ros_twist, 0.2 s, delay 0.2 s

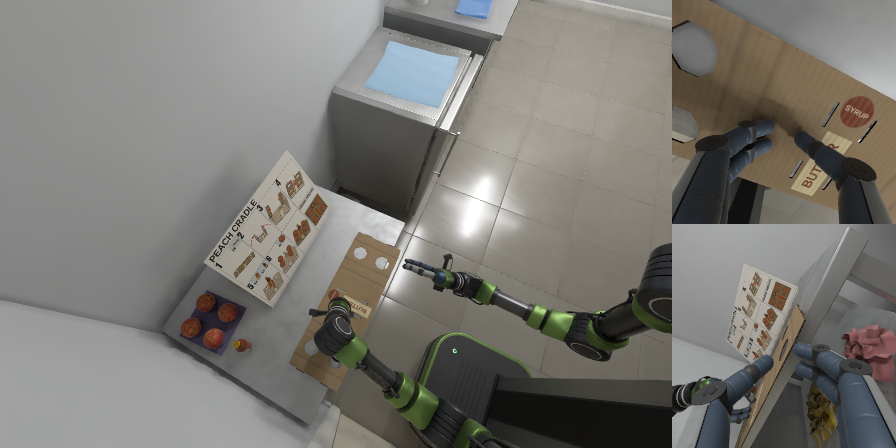R 527 -200 10, 99 10 1, 5 -47 -88, 22, tips 0 -20 146, 12 19 147, -12 19 147. L 650 68 19, 0 0 -100, 35 -94 0, 22, tips 0 20 145, 12 -19 146, -12 -20 146. Base. Camera 551 192 1036, 24 -37 -90, -88 -47 -4

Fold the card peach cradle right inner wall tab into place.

right_twist: {linear: {x: 0.007, y: -0.001, z: -0.003}, angular: {x: 0.02, y: 0.03, z: -0.03}}
right_gripper: {position: 0.022}
right_thumb: {thumb_x: 0.000, thumb_y: 0.000, thumb_z: 0.000}
right_index: {index_x: 0.000, index_y: 0.000, index_z: 0.000}
right_middle: {middle_x: 0.000, middle_y: 0.000, middle_z: 0.000}
left_twist: {linear: {x: 0.002, y: 0.000, z: -0.001}, angular: {x: 0.00, y: 0.00, z: 0.00}}
left_gripper: {position: 0.022}
left_thumb: {thumb_x: 0.000, thumb_y: 0.000, thumb_z: 0.000}
left_index: {index_x: 0.000, index_y: 0.000, index_z: 0.000}
left_middle: {middle_x: 0.000, middle_y: 0.000, middle_z: 0.000}
cmd_vel: {linear: {x: 0.000, y: 0.000}, angular: {z: 0.00}}
